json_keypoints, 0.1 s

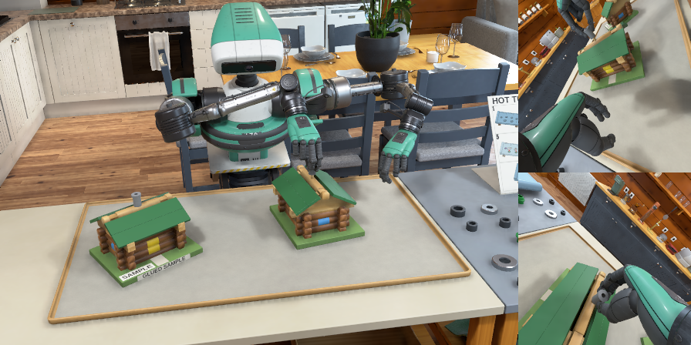R 519 113 1006, 5 1 -100, 99 15 5, 8, tips 15 35 124, 25 61 126, 6 55 124, -11 43 56, -22 42 51. L 439 372 909, 1 1 -100, -61 79 0, 31, tips 15 -24 124, 23 -70 126, 7 -70 125, -10 -41 66, -21 -39 59. Base. Camera 1853 -193 1627, -90 11 -42, 14 99 -4
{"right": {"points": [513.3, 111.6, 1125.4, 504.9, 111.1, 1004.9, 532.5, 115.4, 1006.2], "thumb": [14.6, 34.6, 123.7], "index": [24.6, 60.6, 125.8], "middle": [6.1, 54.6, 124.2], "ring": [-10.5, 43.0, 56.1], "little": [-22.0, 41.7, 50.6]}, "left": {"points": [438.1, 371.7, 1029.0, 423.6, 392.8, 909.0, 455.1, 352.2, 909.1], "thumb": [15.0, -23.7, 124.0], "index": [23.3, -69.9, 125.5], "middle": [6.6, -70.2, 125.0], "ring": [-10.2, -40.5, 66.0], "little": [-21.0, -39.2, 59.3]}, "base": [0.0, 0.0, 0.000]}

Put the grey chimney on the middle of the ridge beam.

{"right": {"points": [513.2, 110.9, 1118.2, 508.6, 111.4, 997.9, 528.4, 114.5, 998.8], "thumb": [19.0, 50.8, 118.7], "index": [20.6, 44.7, 119.3], "middle": [6.2, 54.0, 124.1], "ring": [-10.7, 43.2, 56.0], "little": [-21.6, 41.7, 50.6]}, "left": {"points": [438.1, 371.8, 1029.0, 423.6, 392.9, 908.9, 455.2, 352.2, 909.0], "thumb": [15.2, -23.4, 124.0], "ring": [-10.3, -40.5, 66.1], "little": [-21.3, -38.6, 58.7]}, "base": [0.0, -0.1, 0.000]}
